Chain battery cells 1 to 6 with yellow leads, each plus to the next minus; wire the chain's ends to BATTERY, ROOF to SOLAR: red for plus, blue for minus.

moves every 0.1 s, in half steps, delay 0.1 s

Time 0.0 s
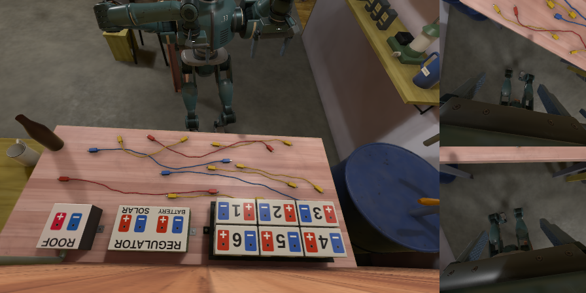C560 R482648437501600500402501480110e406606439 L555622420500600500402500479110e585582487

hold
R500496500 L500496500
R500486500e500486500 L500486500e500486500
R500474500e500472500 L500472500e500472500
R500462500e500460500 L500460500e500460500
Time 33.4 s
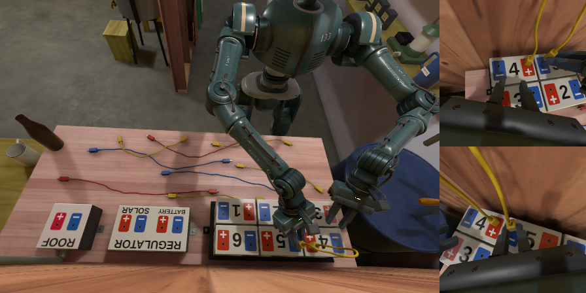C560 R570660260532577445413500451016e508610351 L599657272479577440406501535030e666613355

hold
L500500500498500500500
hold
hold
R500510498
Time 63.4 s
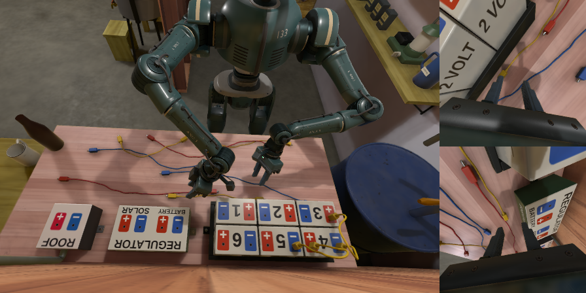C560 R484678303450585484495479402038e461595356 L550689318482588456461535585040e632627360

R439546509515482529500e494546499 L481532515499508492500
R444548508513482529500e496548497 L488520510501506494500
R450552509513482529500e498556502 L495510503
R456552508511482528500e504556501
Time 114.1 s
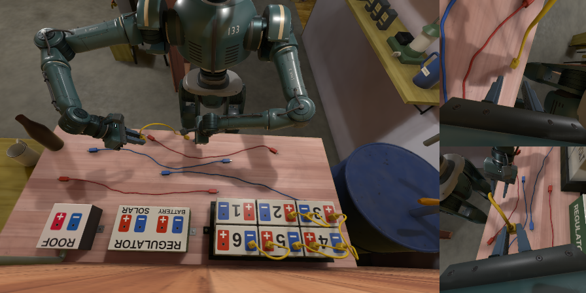C560 R441661344561576522533500406017e373609400 L483696373467589532496465594040e573624353

L467526504501516508500
L468530506501516508500
L472530509501510506500
L478528510502506502460
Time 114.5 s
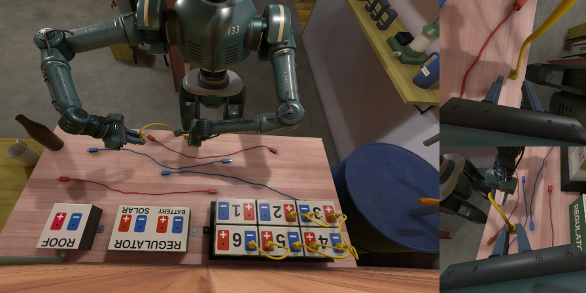C560 R441661344561576522533500406017e373609400 L477702374466587536508464593040e567630354

L484520507
L491514504
hold
hold
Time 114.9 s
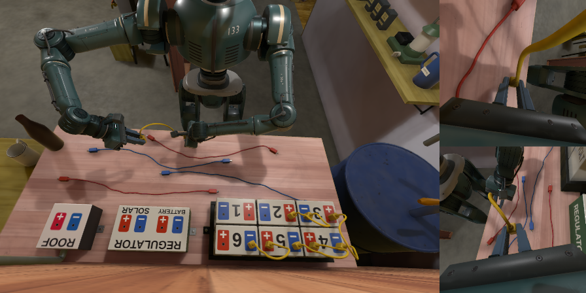C560 R441660344561576522533500406017e373609400 L474706375466586538510464593017e563634355

hold
R507498495500502500500 L505496493498496502500
R517496487500506500500 L515488484496492501500e519482495
R531494475500514500500 L528474467494486501500e538468493
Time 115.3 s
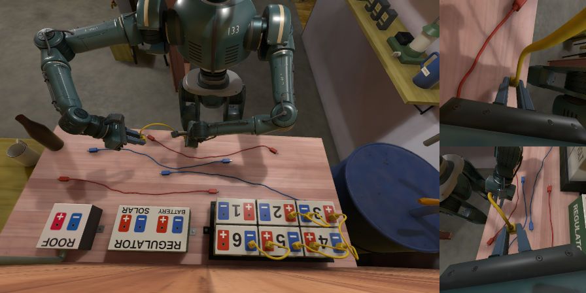C560 R442660344561576521532500405017e373609399 L475705374465587536509465593017e564634355

R543492465500522500500 L539462452492478501500
R555488457500528500500 L550454438492474501500
R562484450500532500500 L557450431489470502500
R565484447500534500500 L560450428487468502500
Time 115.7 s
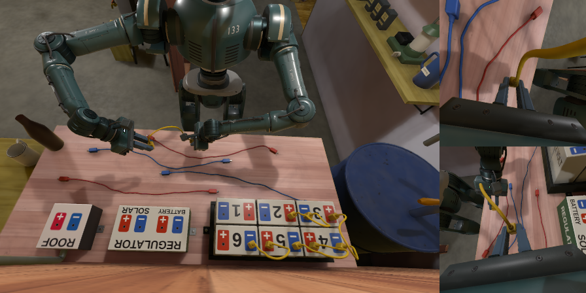C560 R452658336564576511516501401017e376609395 L484697363460588524493471595017e574626354

R564484449500534500500 L560452428487468502500
R564484449498534498500 L558454425489470502500e564456516
R564484449498534498500 L561454424489468502500e560458519
R564484449500534500500e533482453 L561454424488468500500
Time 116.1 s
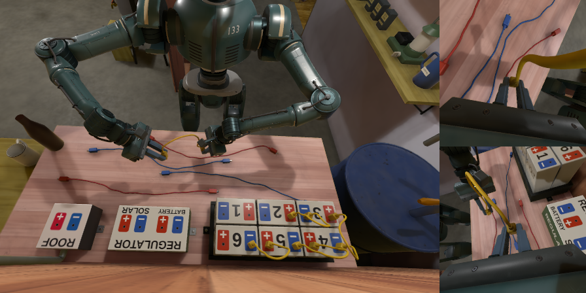C560 R466655325565576494491501400017e380608387 L496687347455589506471479593017e590617357

R564484449500532500500e535478452 L561456424488468500500
R564484449500532500500e539476454 L561458422487468502500
R564486449500534500500 L561460422487468502500
R565486447500534500500 L561458422487468502500
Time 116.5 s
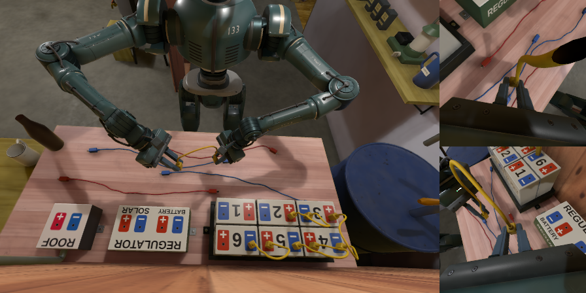C560 R480652314561576479467501405017e388604377 L510677331454588487450486585017e601610362

R565486447500534498500 L561460422487468502500
R564488449500534498500 L563462420487468502500
R564488449500534500500e567472455 L563464420487468502500
R564490449500534500500e575470457 L561464420487470502500
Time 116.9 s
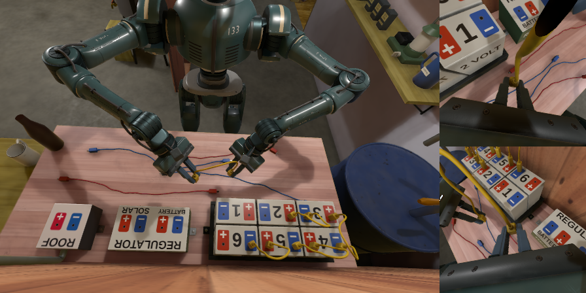C560 R494649303554576465445501416017e400600366 L523669314459586469431493572017e609607367

R567490447500534500500e581476460 L561466420487468502500
R564494449500532500500e586484463 L564470418488468500500
R564496449500532500500e589490467 L564474416487468502500
R562502450500532500500e593496472 L563480420487470502500
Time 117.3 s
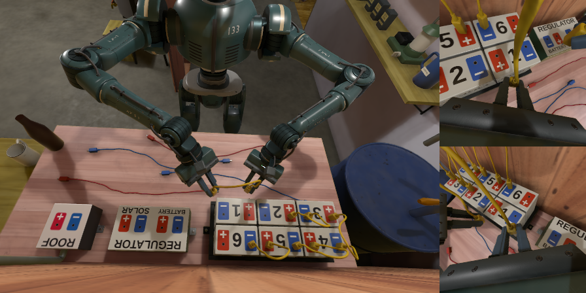C560 R508648292544577453427501432017e417595358 L537662297467582453416498555017e612604370

R560506452500532500500e593500478 L559488423487470502500
R548510462500526500500 L548496438490476500500
R534514472500518500500 L535504455494482501500
R517514485500510500500 L519506475496490501500
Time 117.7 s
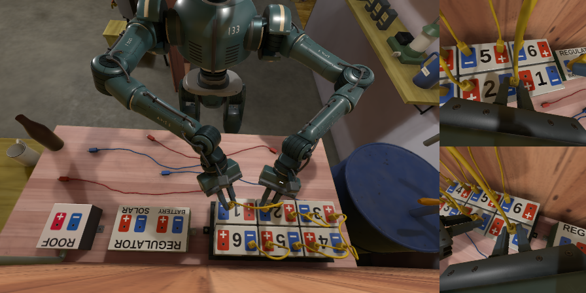C560 R520649283533577446414501448017e436595353 L549660283476577441407501538017e611605370

R507510493 L508506489498496500500
R500506498500502500500 L501504496
hold
hold
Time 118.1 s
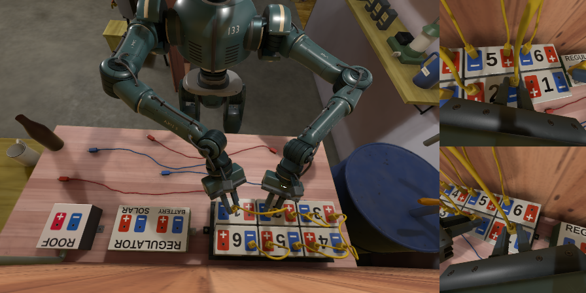C560 R521651282531577444413501451017e441596352 L550661280478577439406501535017e611606369

L500500502
hold
hold
hold
L498504498507500497500
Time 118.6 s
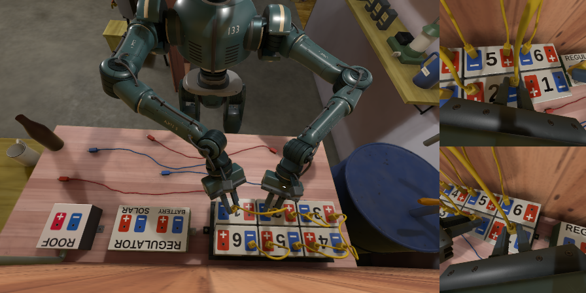C560 R521651282531577444413501451017e441596352 L550661280478577440406501535017e611606369

L496508497511500494500
L494508499509500496500
L498510500
L500514500
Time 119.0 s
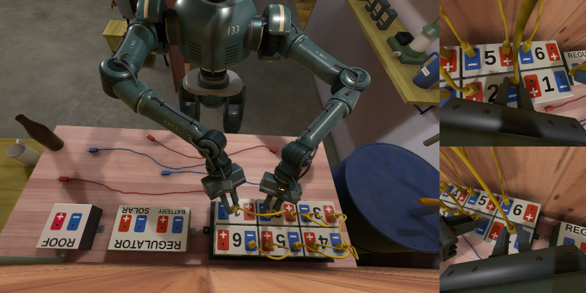C560 R521651282531577444413501451017e441596352 L550662280480580444406501535017e608605367

L500516502
L501516504
R500500500 L503522505
L503538505498500502500e504508503
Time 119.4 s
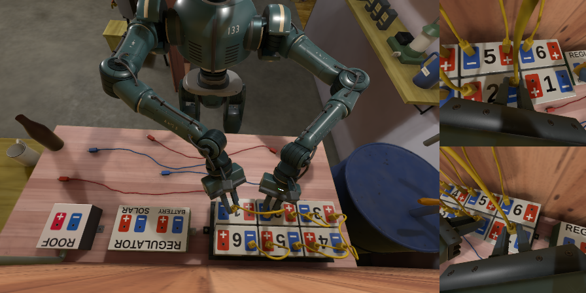C560 R521651282531577444413501451017e441596352 L550664280480579443406501535017e608606367

L504556503496500501500e502518502
L500560500507500497500
L500558498521500494500
L498536498520500493500
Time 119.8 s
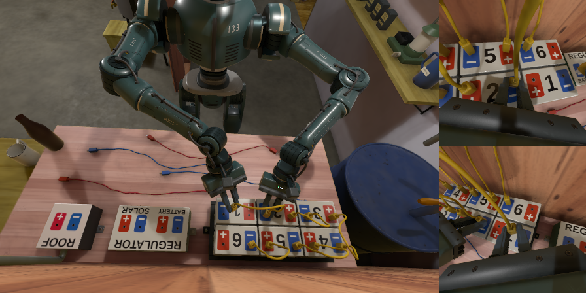C560 R522650283531577444413500451017e441596352 L550665280479577440406502535017e609607368

L498510498509500498500
L498504498502500500500
L498502498
hold
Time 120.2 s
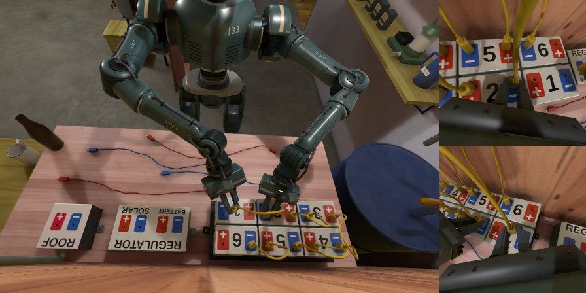C560 R522651282531577444413501451017e441596352 L550666280481581444406501535017e608607367

hold
L498502498500500500514
hold
hold
hold
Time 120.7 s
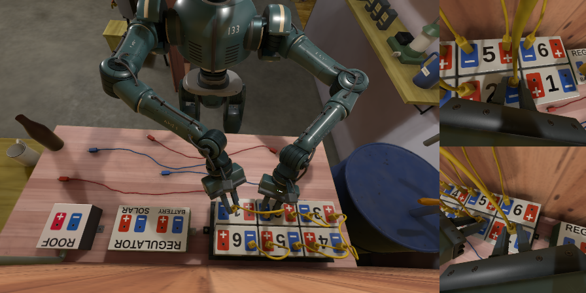C560 R521651282531577444413501451017e441596352 L550666280481581445406501535028e607607366

L502498502
L501494504
L503486507
L506474513
